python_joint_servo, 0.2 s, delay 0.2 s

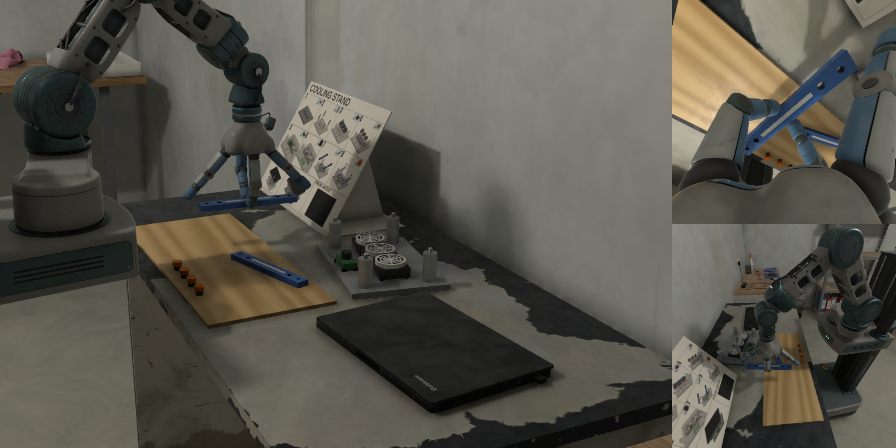R joints -72 67 31 106 0 43 107, 497 191 109, -1 0 -100, -21 -98 0, 22, tips 0 -20 158, 124 0 138, 0 20 158, -124 0 138. Torso joints 578. Base. Camera -310 -1392 641, 51 80 -32, 84 -54 1
arm.servo_j([-1.255, 1.170, 0.544, 1.847, 0.000, 0.758, 1.867])
arm.gripper.move(0.022)
arm.move_thumb(0.000, -0.020, 0.158)
arm.move_index(0.124, 0.000, 0.138)
arm.move_middle(0.000, 0.020, 0.158)
arm.move_ring(-0.124, 0.000, 0.138)
torso.move(0.578)
base.move(0.000, 0.000, 0.000)

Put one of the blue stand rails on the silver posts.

arm.servo_j([-0.975, 1.026, 0.708, 1.543, 0.007, 0.896, 1.773])
arm.gripper.move(0.007)
arm.move_thumb(0.000, -0.016, 0.156)
arm.move_index(0.123, 0.000, 0.139)
arm.move_middle(0.000, 0.013, 0.156)
arm.move_ring(-0.124, 0.000, 0.139)
